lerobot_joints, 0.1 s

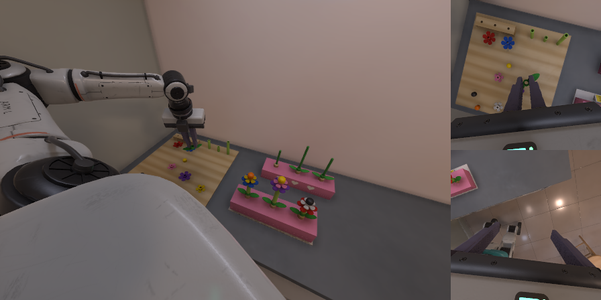R joints -29 130 54 112 128 -92 51, 366 -246 339, 0 0 -100, 0 -100 0, 128. L joints 52 107 -56 119 83 -75 67, 337 542 165, 18 21 -96, 76 -65 0, 15. Torso joints 393. Base. Head 51 40. Camera 124 66 552, 48 60 -64, 78 -63 0
{"right_j1.pos": -29.1, "right_j2.pos": 130.1, "right_j3.pos": 54.4, "right_j4.pos": 112.1, "right_j5.pos": 128.3, "right_j6.pos": -91.6, "right_j7.pos": 50.8, "right_grip.pos": 100, "left_j1.pos": 51.9, "left_j2.pos": 107.1, "left_j3.pos": -56.4, "left_j4.pos": 118.7, "left_j5.pos": 82.8, "left_j6.pos": -75.4, "left_j7.pos": 66.6, "left_grip.pos": 12, "t1.pos": 392.5, "forward.pos": 0.0, "left.pos": 0.0, "turn_left.pos": 0.0, "pan.pos": 51.1, "tilt.pos": 39.7}

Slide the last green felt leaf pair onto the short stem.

{"right_j1.pos": -29.1, "right_j2.pos": 130.2, "right_j3.pos": 54.4, "right_j4.pos": 112.0, "right_j5.pos": 128.3, "right_j6.pos": -91.6, "right_j7.pos": 50.7, "right_grip.pos": 100, "left_j1.pos": 52.0, "left_j2.pos": 97.7, "left_j3.pos": -49.7, "left_j4.pos": 117.1, "left_j5.pos": 81.2, "left_j6.pos": -82.5, "left_j7.pos": 62.0, "left_grip.pos": 10, "t1.pos": 392.5, "forward.pos": 0.0, "left.pos": 0.0, "turn_left.pos": 0.0, "pan.pos": 51.0, "tilt.pos": 39.7}
